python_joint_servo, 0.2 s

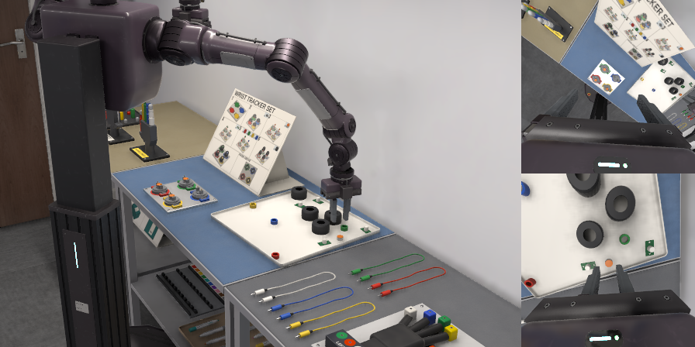R joints 51 88 -103 72 -39 12 -142, 259 -637 77, 0 0 -100, 68 -73 0, 29. L joints 152 -4 -131 95 -36 58 -165, 440 -49 501, 0 0 -100, 0 -100 0, 110. Torso joints 856. Base. Camera -1491 -1171 971, 84 38 -38, 41 -91 0
right.servo_j([0.895, 1.531, -1.802, 1.264, -0.678, 0.218, -2.482])
right.gripper.move(0.029)
left.servo_j([2.661, -0.075, -2.280, 1.658, -0.623, 1.016, -2.871])
left.gripper.move(0.110)
torso.move(0.856)
base.move(0.000, 0.000, 0.000)

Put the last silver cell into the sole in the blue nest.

right.servo_j([0.871, 1.501, -1.815, 1.207, -0.645, 0.249, -2.484])
left.servo_j([2.662, -0.073, -2.281, 1.659, -0.623, 1.016, -2.872])
